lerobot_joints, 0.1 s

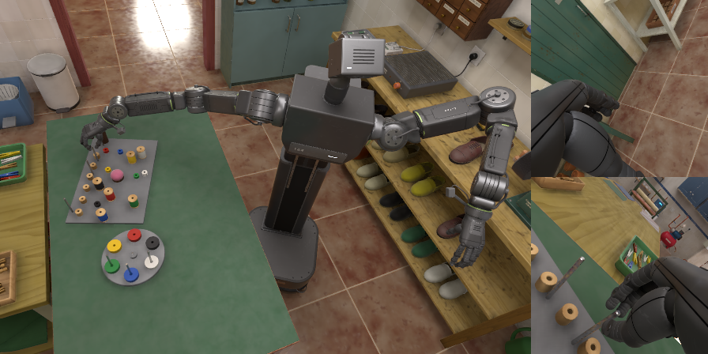R joints -44 51 65 56 75 -39 -20, 143 -839 96, 12 -16 -98, 58 -79 20, 10, tips 13 28 105, 20 51 105, 6 51 105, -8 34 55, -18 33 50. L joints 32 122 -31 126 101 -43 23, 392 410 334, 0 0 -100, -100 0 0, 81, tips 13 10 103, 18 -89 104, 3 -90 105, -11 -90 102, -24 -88 86. Torso joints 816. Base. Camera 920 -145 1156, -61 -1 -79, -18 98 12
{"right_j1.pos": -44.3, "right_j2.pos": 51.4, "right_j3.pos": 65.4, "right_j4.pos": 55.7, "right_j5.pos": 75.1, "right_j6.pos": -38.7, "right_j7.pos": -19.7, "right_grip.pos": 13, "right_thumb_x.pos": 12.6, "right_thumb_y.pos": 28.2, "right_thumb_z.pos": 104.8, "right_index_x.pos": 20.4, "right_index_y.pos": 51.1, "right_index_z.pos": 105.4, "right_middle_x.pos": 5.7, "right_middle_y.pos": 51.2, "right_middle_z.pos": 104.9, "right_ring_x.pos": -8.3, "right_ring_y.pos": 33.7, "right_ring_z.pos": 55.4, "right_little_x.pos": -18.0, "right_little_y.pos": 32.6, "right_little_z.pos": 50.2, "left_j1.pos": 31.7, "left_j2.pos": 122.3, "left_j3.pos": -31.1, "left_j4.pos": 125.9, "left_j5.pos": 100.9, "left_j6.pos": -43.3, "left_j7.pos": 23.4, "left_grip.pos": 100, "left_thumb_x.pos": 12.6, "left_thumb_y.pos": 10.4, "left_thumb_z.pos": 103.3, "left_index_x.pos": 17.7, "left_index_y.pos": -89.1, "left_index_z.pos": 104.2, "left_middle_x.pos": 3.3, "left_middle_y.pos": -89.5, "left_middle_z.pos": 105.2, "left_ring_x.pos": -10.6, "left_ring_y.pos": -90.1, "left_ring_z.pos": 102.1, "left_little_x.pos": -23.7, "left_little_y.pos": -87.9, "left_little_z.pos": 85.7, "t1.pos": 815.8, "forward.pos": 0.0, "left.pos": 0.0, "turn_left.pos": 0.0}

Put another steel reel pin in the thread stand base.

{"right_j1.pos": -44.4, "right_j2.pos": 51.4, "right_j3.pos": 65.4, "right_j4.pos": 55.8, "right_j5.pos": 75.1, "right_j6.pos": -38.7, "right_j7.pos": -19.7, "right_grip.pos": 1, "right_thumb_x.pos": 12.6, "right_thumb_y.pos": 34.2, "right_thumb_z.pos": 104.8, "right_index_x.pos": 20.3, "right_index_y.pos": 46.0, "right_index_z.pos": 105.4, "right_middle_x.pos": 5.7, "right_middle_y.pos": 46.6, "right_middle_z.pos": 104.9, "right_ring_x.pos": -8.3, "right_ring_y.pos": 33.7, "right_ring_z.pos": 55.5, "right_little_x.pos": -17.8, "right_little_y.pos": 32.6, "right_little_z.pos": 50.3, "left_j1.pos": 31.7, "left_j2.pos": 122.3, "left_j3.pos": -31.1, "left_j4.pos": 125.9, "left_j5.pos": 100.9, "left_j6.pos": -43.3, "left_j7.pos": 23.5, "left_grip.pos": 100, "left_thumb_x.pos": 12.6, "left_thumb_y.pos": 10.4, "left_thumb_z.pos": 103.3, "left_index_x.pos": 17.7, "left_index_y.pos": -89.1, "left_index_z.pos": 104.2, "left_middle_x.pos": 3.3, "left_middle_y.pos": -89.5, "left_middle_z.pos": 105.2, "left_ring_x.pos": -10.6, "left_ring_y.pos": -90.1, "left_ring_z.pos": 102.1, "left_little_x.pos": -23.7, "left_little_y.pos": -87.9, "left_little_z.pos": 85.7, "t1.pos": 815.8, "forward.pos": -0.1, "left.pos": 0.0, "turn_left.pos": 0.0}
